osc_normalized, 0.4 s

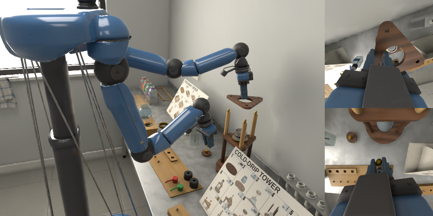R 530 -104 193, 30 8 -95, 24 -97 -1, 19. L 734 -44 399, 18 -10 -98, -48 -88 0, 27. Base. Camera 3 -1022 824, 27 88 -40, 96 -30 1

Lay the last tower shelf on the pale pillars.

[0.000, 0.000, 0.000, 0.000, 0.000, 0.000, 0.99, 0.000, 0.000, 0.000, 0.000, 0.000, 0.000, 1.00, 0.004, -0.156, 0.000]
